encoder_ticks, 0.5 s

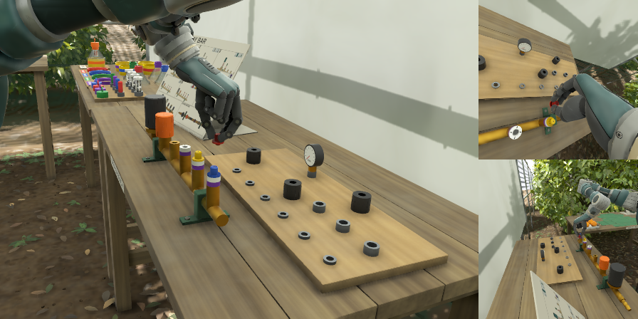R joints 116 47 -112 134 -109 99 -55, 433 -157 149, 0 -1 -100, 75 -66 1, 4, tips 15 37 124, 24 55 125, 6 57 125, -10 42 56, -22 41 51. Torso joints 662. Base. Camera 94 -815 369, 48 81 -34, 87 -49 4
3370,2583,779,3578,807,3172,1422,4,15,37,124,24,55,125,6,57,125,-10,42,56,-22,41,51,662,0,0,2048

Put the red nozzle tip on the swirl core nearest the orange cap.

3373,2384,791,3569,901,3172,1599,0,16,45,121,23,51,123,6,53,123,-10,42,56,-21,41,52,661,0,0,2048
